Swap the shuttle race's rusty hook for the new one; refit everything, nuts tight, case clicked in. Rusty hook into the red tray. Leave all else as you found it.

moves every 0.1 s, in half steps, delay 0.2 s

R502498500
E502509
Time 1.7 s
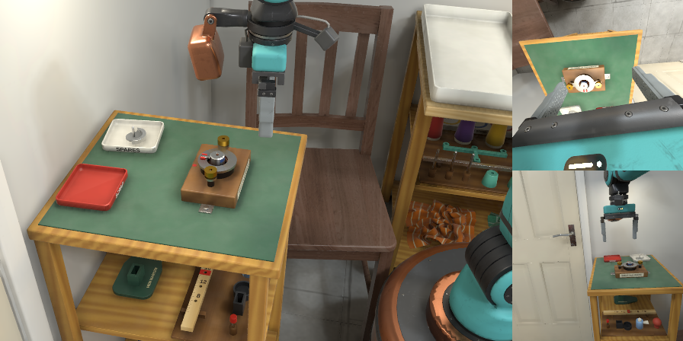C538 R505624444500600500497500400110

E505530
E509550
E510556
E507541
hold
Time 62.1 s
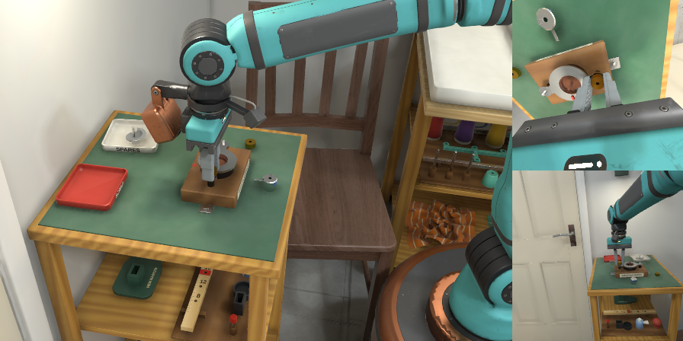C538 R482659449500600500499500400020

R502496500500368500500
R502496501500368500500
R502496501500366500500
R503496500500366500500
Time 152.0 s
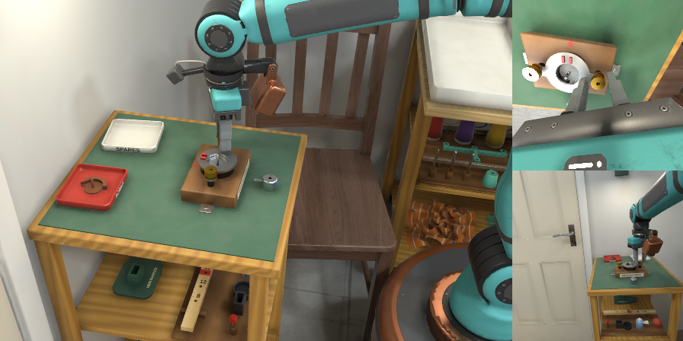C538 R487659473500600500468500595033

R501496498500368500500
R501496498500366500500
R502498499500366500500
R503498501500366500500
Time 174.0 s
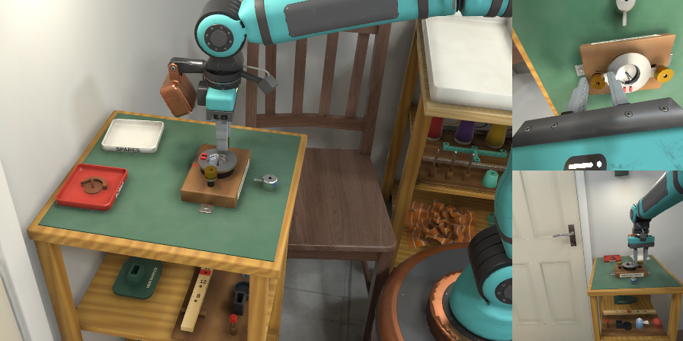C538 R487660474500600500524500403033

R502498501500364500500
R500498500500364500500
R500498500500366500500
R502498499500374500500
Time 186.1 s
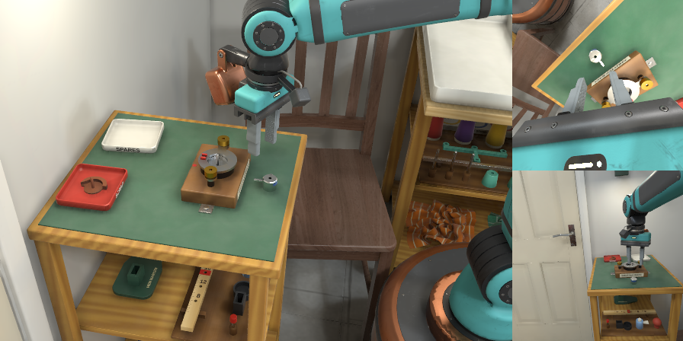C538 R507655459500600501460501408039

R511540495500474500500
hold
hold
R500498500498500500500
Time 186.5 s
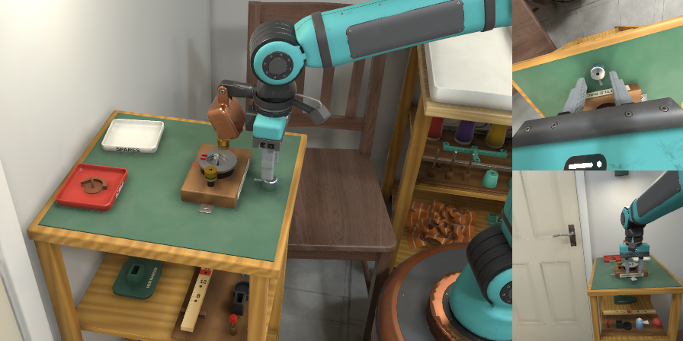C538 R509664457500600501483501402039

R500498500
hold
hold
R502508500
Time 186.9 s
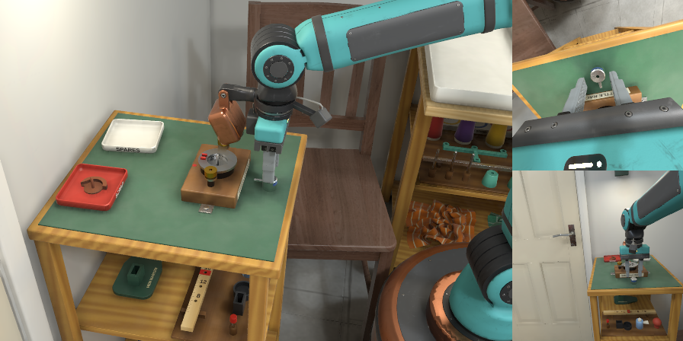C538 R509664457500600500483500402039

R502520500
R502528500
R502526500
R502516500
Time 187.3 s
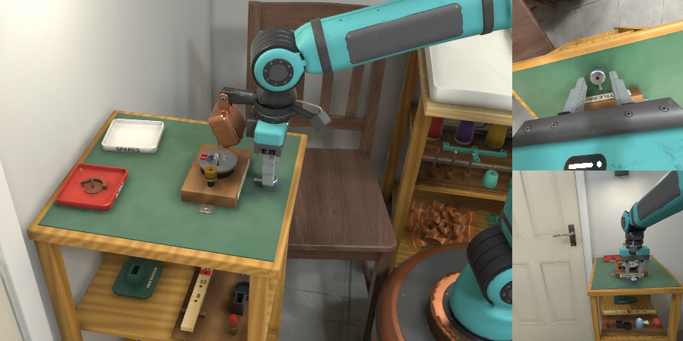C538 R509667457500600500483500402039

hold
hold
hold
R502498500500498500460
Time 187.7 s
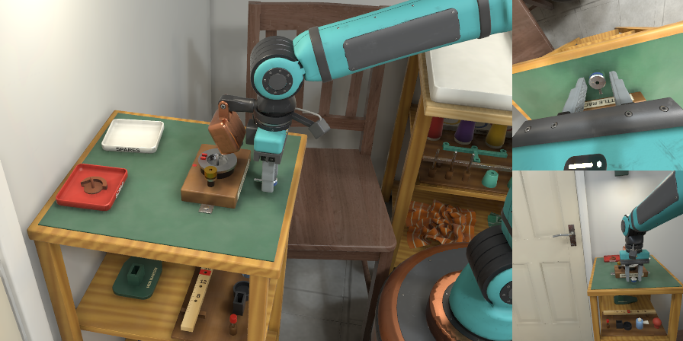C538 R509669457500600500483500402039

hold
hold
hold
R502494502
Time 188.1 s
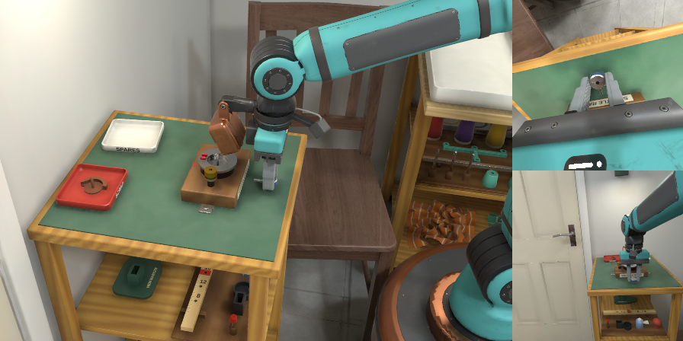C538 R509669457500600500483500401026

R500480502
R494462501
R476436504
R453418508
R425412515500502500500
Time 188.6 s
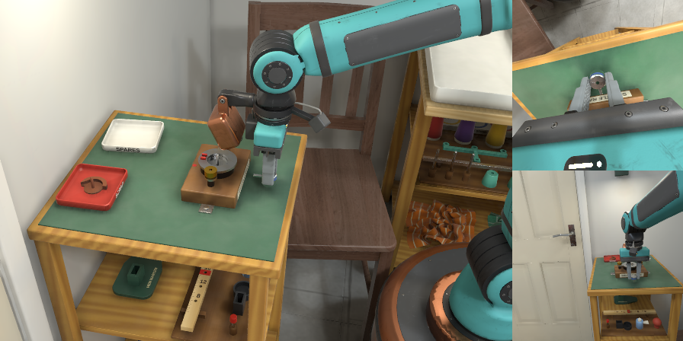C538 R507662457500600500484500401026

R408420517
R406448518
R413476515
R439506511
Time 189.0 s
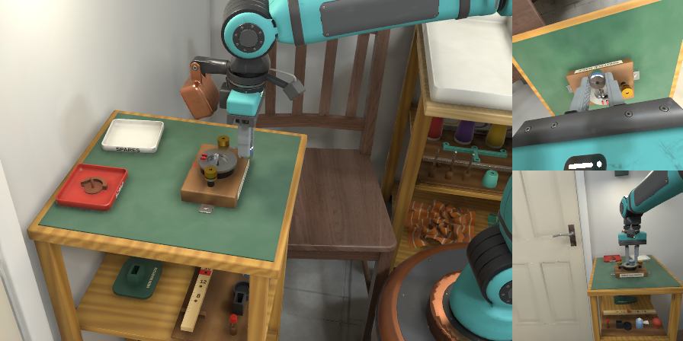C538 R491650460500600500483500402026

R465520506
R488520502
R498508500
hold
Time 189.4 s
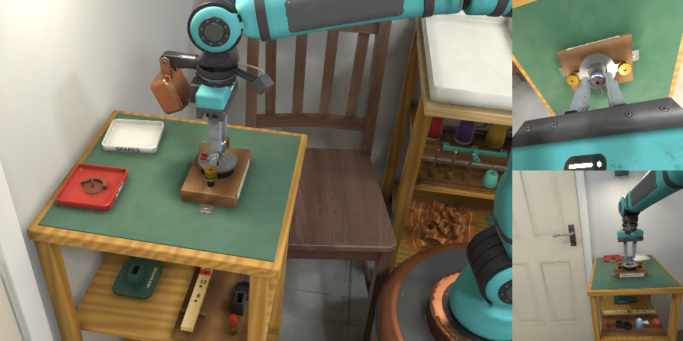C538 R485652461501600500483500402026

hold
R502504502
R502512502
R502520502
R502524500
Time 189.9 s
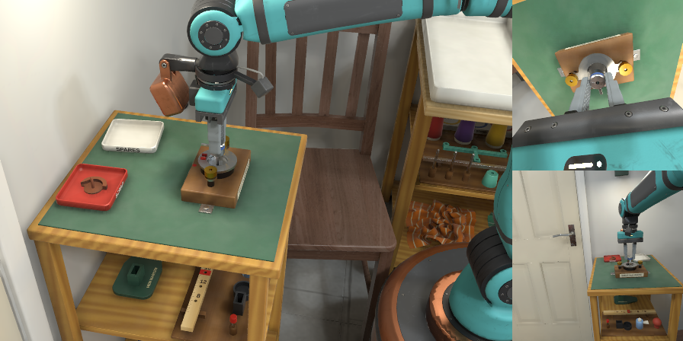C538 R484654461500600500483500402026

R502526500
R500524500
R500516500
hold
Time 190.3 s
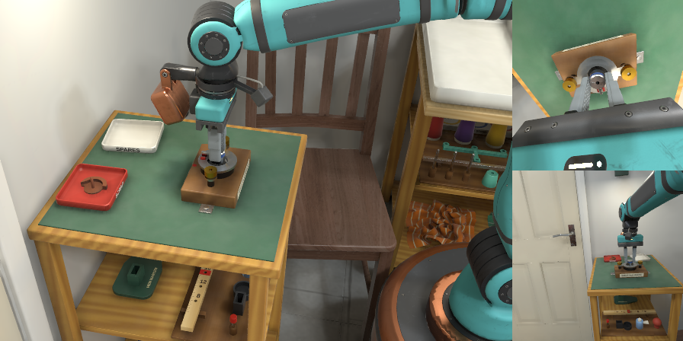C538 R484658461500600500483500402026

hold
hold
R502500500500500500510
R502500500500500500508
hold
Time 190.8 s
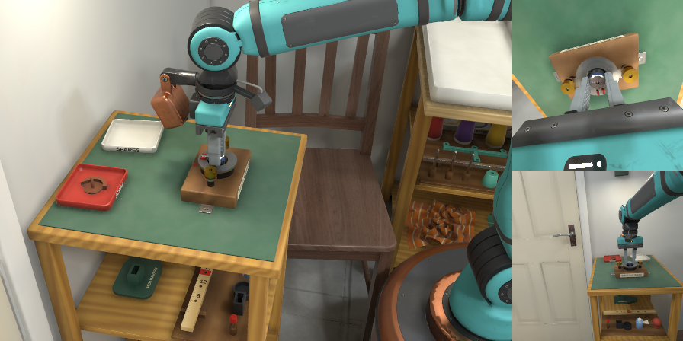C538 R484659461500600500483500402026

hold
R502490502500492502500
R502476502500476502500
R502472500500454500500
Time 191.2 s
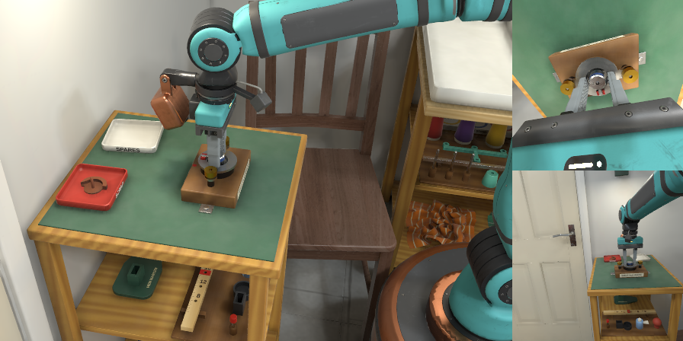C538 R484660461500600500483500402034

R502476500500432500500
R502488500500426500500
R502494500500434500500
R502496500500456500500
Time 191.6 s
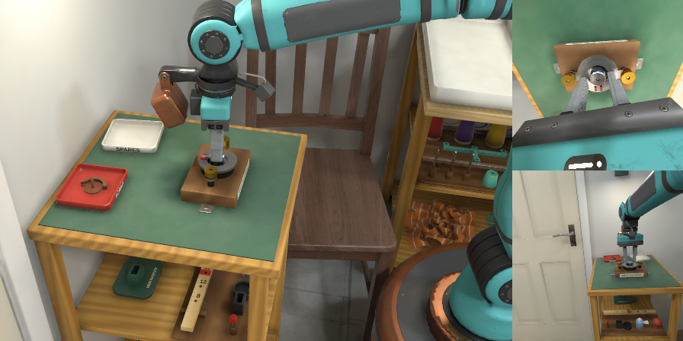C538 R484656461500600500512500401034

R500498500500476500500
hold
hold
hold
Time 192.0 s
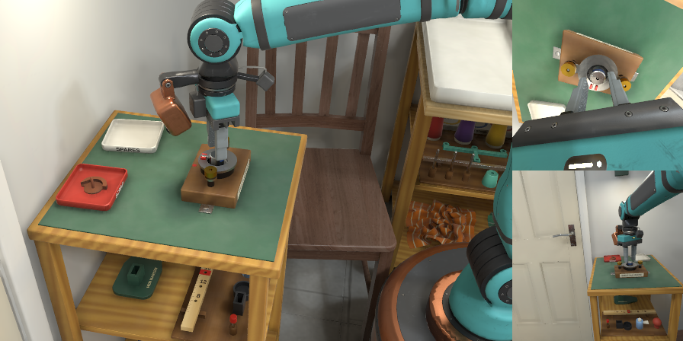C538 R484656461500600500538500407034

R503498499500502500478
hold
hold
hold
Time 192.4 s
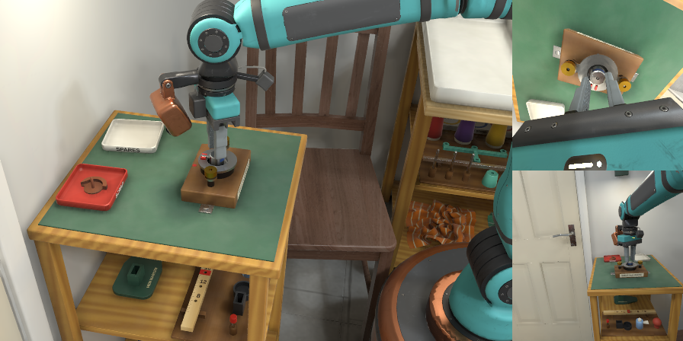C538 R484656461500600500537500407012

hold
R502500501
R502506501
R502508501
R502510501
R503510499
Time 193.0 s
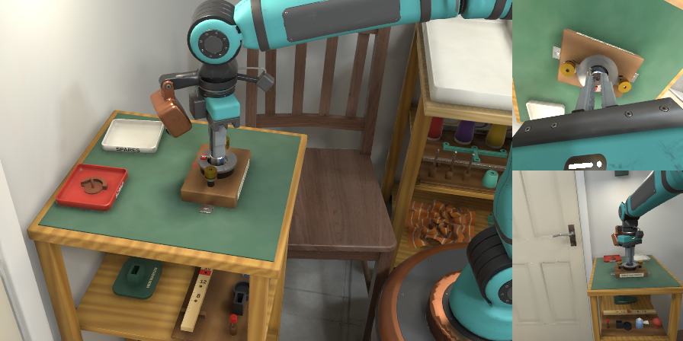C538 R484657461500600500537500407012

R503514499
R503520499
R502524501
R502530501
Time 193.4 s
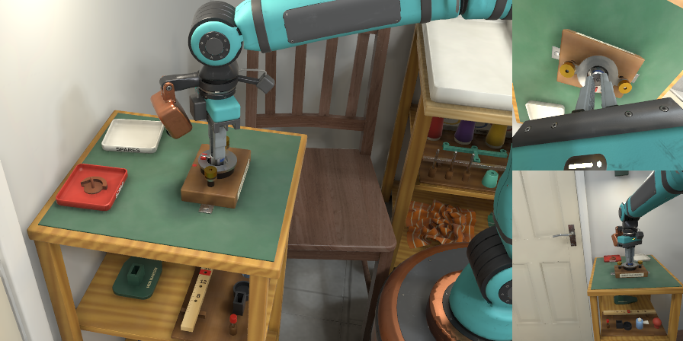C538 R484657461499600500537500407012

R502536501
R500536500
R500540500
hold
R502538501
R502530501
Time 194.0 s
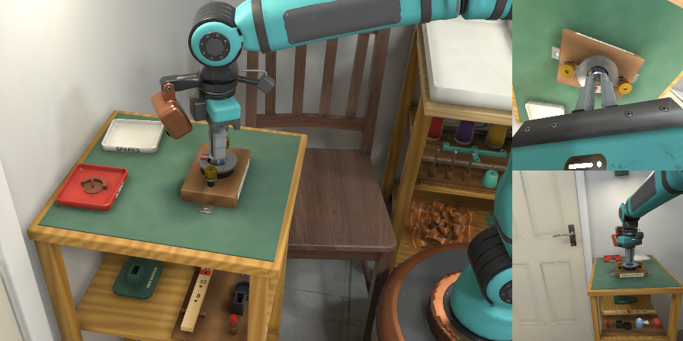C538 R484657461500600500537500407012

R502520501
R502510501
R502502501
R502496501
R502492501
R503490499
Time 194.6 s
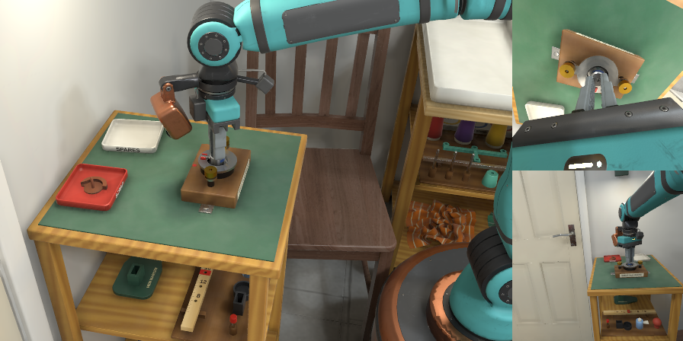C538 R484657461500600500537500407012

hold
R503494499
hold
hold
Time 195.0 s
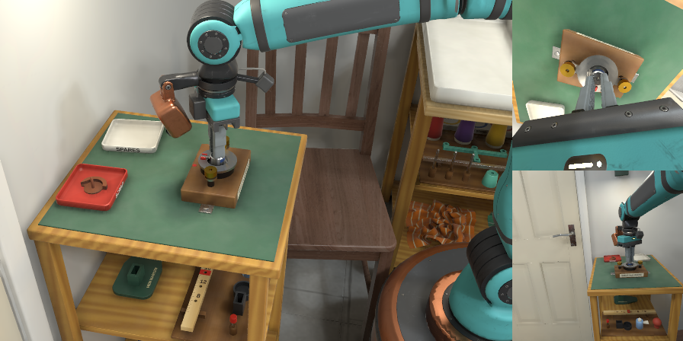C538 R484656461500600500537500407012

R502498501500500500524
hold
hold
hold
R502500501
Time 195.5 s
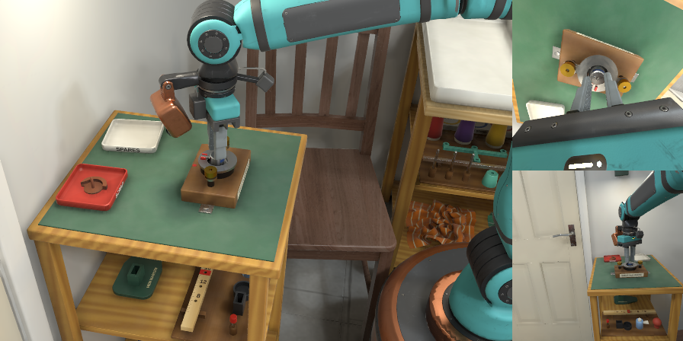C538 R484656461500600500537500407036

R500506500
R500512500
R501516498
R503512499
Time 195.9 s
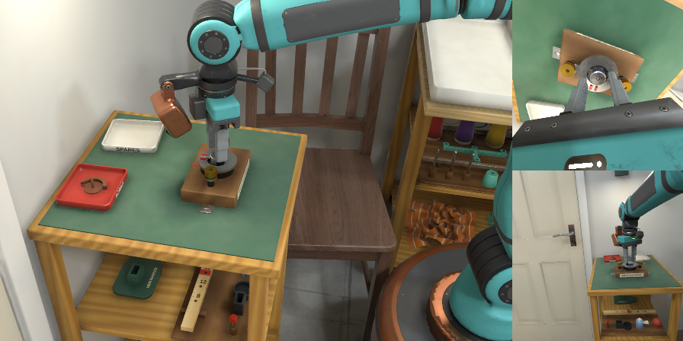C538 R484657461500600500537500407036

hold
hold
hold
R502498501500500500464
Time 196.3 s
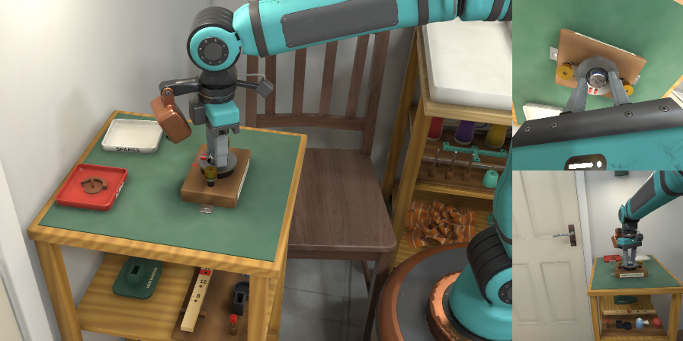C538 R484659461500600500537500407036

hold
hold
hold
hold
R502496501
